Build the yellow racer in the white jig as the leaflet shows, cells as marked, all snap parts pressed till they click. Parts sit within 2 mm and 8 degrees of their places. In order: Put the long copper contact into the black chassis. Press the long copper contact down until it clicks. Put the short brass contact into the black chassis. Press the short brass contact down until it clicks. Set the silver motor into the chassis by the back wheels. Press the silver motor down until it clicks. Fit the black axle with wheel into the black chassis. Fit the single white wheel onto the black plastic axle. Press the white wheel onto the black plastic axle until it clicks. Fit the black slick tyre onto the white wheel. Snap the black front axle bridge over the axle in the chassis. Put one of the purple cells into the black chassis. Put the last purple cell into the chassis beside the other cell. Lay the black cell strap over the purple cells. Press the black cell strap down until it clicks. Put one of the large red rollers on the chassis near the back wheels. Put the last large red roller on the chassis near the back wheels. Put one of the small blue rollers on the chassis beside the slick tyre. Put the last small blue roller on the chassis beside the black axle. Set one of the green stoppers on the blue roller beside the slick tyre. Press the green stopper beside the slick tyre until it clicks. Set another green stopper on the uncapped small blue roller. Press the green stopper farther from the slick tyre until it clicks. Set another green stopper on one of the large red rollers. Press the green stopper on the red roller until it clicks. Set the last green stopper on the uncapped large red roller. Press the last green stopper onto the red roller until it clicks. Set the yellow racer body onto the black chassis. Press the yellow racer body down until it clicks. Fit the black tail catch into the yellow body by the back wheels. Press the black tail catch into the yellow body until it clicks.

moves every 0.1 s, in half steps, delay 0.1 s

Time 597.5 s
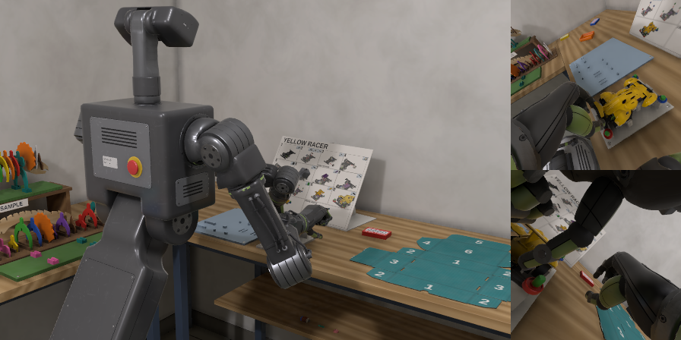C513 R548647683553569549533430563017t515524624i515570625m507544574r490540566l479539560e516629567 L512647687519596518571499430011t515472625i516435625m506456574r490460566l478461559e448589675

L500502504
L499502503
L498502501
L497502499
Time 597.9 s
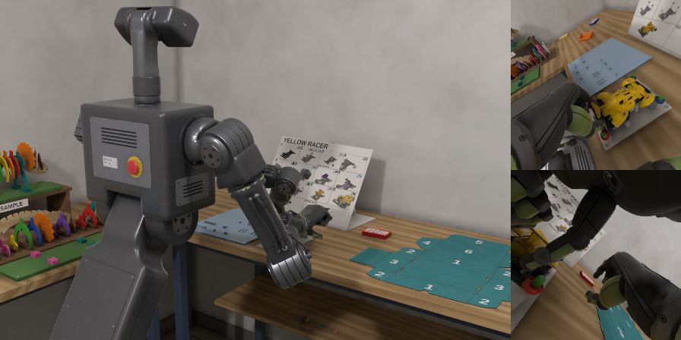C513 R548647683553569549533430563017t515524624i515570625m507544574r490540566l479539560e516629567 L513648688519596518571499429011t515472625i516435625m506456574r490460566l478461559e448589674

L497502499
hold
L497500499
L497500499
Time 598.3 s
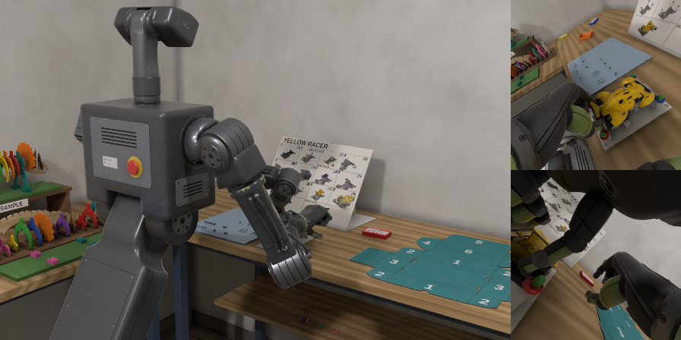C513 R548647683553569549533430563017t515524624i515570625m507544574r490540566l479539560e516629567 L513649688519596518571499429011t515472625i516435625m506456574r490460566l478461559e448590674

L497502499
hold
L497500499i499500500
L497500499
